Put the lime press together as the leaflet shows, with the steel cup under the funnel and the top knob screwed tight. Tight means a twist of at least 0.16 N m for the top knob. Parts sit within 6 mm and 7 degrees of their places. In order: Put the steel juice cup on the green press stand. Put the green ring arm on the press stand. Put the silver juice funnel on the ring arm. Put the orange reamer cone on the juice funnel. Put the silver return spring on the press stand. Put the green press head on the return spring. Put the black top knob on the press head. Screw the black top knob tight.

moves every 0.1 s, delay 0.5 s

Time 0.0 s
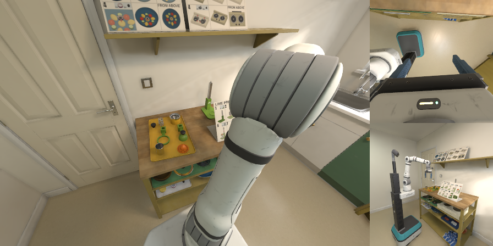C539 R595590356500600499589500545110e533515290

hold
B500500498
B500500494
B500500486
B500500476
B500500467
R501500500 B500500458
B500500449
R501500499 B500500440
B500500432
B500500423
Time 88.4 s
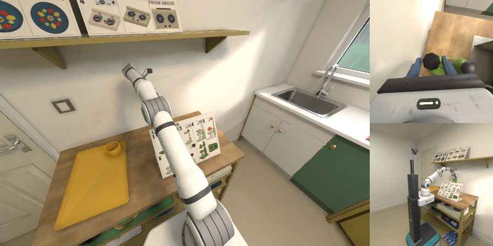C539 R452600454540582541571500429052e476563351

R498499501501457501500
R498499500501462500500
R498499500500465500500
R498499500500465500500
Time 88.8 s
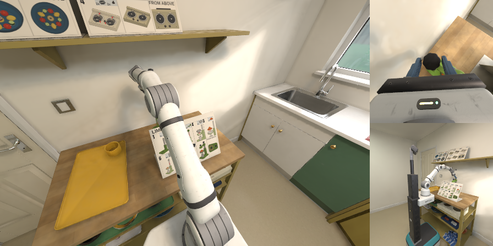C539 R452600455516582555596499473052e484546342

R498500500500463500500
R498500499500460500500
R498500498500455500500
R498500498501449500485
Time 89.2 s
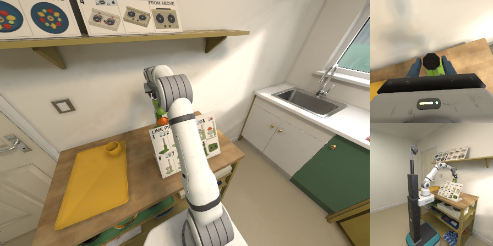C539 R451600454483582555595500531052e495538337

R499500498501451501500
R499500498500458501500
R500501498500473500500
R500501499500488500500
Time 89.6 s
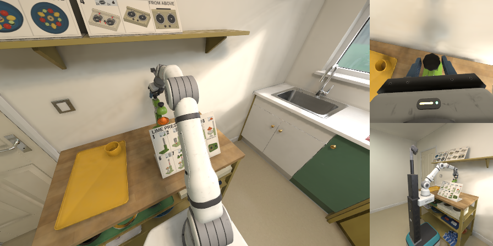C539 R450600454458582538567500575052e500540342

R500501500500505499496
R500501501500519499500
R500501502500535499500
R501501503500547500500
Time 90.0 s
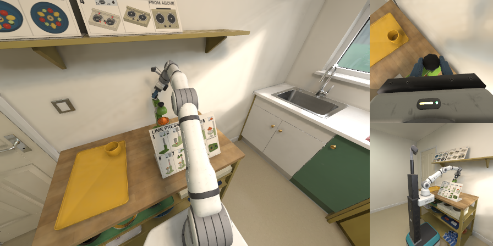C539 R450600453443582509516500599041e503557357

R502502502499550500500
R502502502499547500500
R502502501498542500500
R502502500499538500500
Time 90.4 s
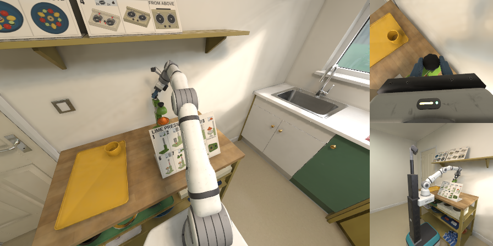C539 R449600453444582512522500598041e502557357

R502502500499535501500
R502502500499534501500
R502502499498537501500
R502502499498540501500
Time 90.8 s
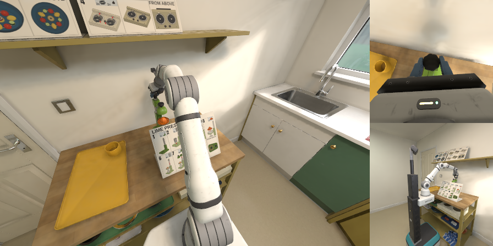C539 R450600455464582545577499563041e500540342

R502503498499546501500
R502503498499551501500
R502503498500549501500
R501503498500541501500
